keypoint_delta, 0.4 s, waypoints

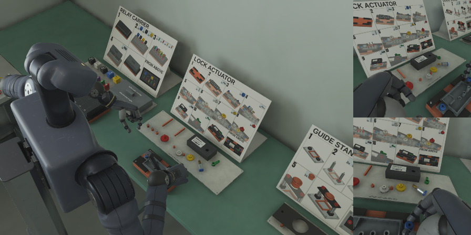R -25 1334 928, -21 89 40, 88 -1 48, 4, tips 15 33 124, 16 59 126, 7 45 62, -10 42 56, -22 41 51. L -185 1265 1114, 24 81 -54, -91 0 -41, 14, tips 15 -26 125, 16 -67 125, 6 -44 74, -10 -40 66, -22 -39 60. Camera 1388, 0 73 68, 100 1 0

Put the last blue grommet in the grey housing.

R499504500504500501497500497t502512496i502489496m500500500r500499501l500500500 L501500499497501500505501505t500500499i500500500m500501500r500500500l500500500
